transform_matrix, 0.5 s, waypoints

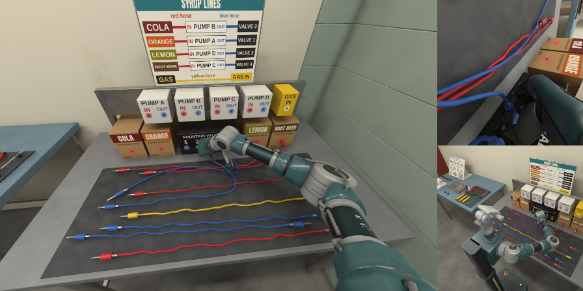R 700 -27 39, 70 -20 -69, 1 97 -26, 5, tips 17 32 107, 18 60 108, 7 45 63, -10 43 56, -22 42 51. Base. Head -6 41. Camera 136 -10 565, 75 -8 -66, -10 -99 0
matrix: -0.718 0.013 0.696 0.700 -0.173 0.965 -0.196 -0.027 -0.675 -0.262 -0.690 0.039; gripper: 0.005; thumb: 0.017 0.032 0.107; index: 0.018 0.060 0.108; middle: 0.007 0.045 0.063; ring: -0.010 0.043 0.056; little: -0.022 0.042 0.051
base: 0.000 0.000 0.000
head: -0.104 0.716

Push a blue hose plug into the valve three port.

matrix: -0.716 0.016 0.698 0.698 -0.171 0.965 -0.198 -0.028 -0.676 -0.261 -0.688 0.039; gripper: 0.000; thumb: 0.020 0.056 0.092; index: 0.023 0.037 0.092; little: -0.021 0.041 0.051
head: -0.104 0.717
